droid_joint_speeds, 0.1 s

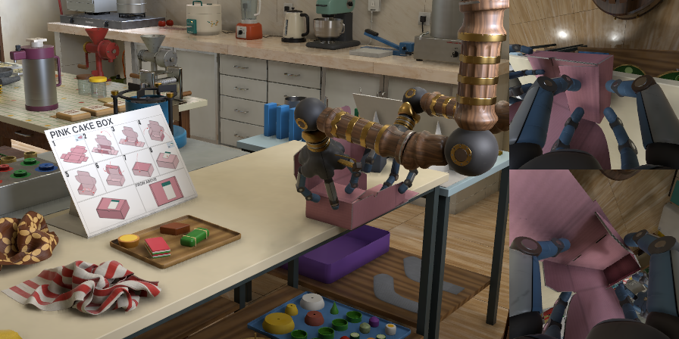R joints 66 -4 -55 92 38 -96 -104, 522 -110 66, 2 66 -75, -11 75 66, 132, tips 0 -72 178, 84 0 179, 0 80 179, -85 0 179. L joints -5 -8 8 106 31 -92 -44, 507 133 90, 11 -49 -86, -69 59 -42, 66, tips 0 43 179, 45 -2 179, 0 -43 179, -42 0 178. Torso joints 588. Base. Camera -624 1669 734, 65 -70 -29, -74 -68 0

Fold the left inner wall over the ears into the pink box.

[0.00, 0.00, 0.00, 0.00, 0.00, 0.00, 0.00, 0.27, 0.000, 0.018, -0.009, -0.026, -0.001, -0.001, 0.000, -0.023, 0.000, 0.027, -0.001, -0.001, -0.31, 0.02, -0.32, 0.07, -1.02, 0.02, 0.56, 0.66, 0.000, 0.000, 0.000, -0.014, 0.002, -0.010, 0.000, 0.000, 0.000, 0.000, 0.000, 0.000, 0.000, 0.000, 0.000, 0.00]
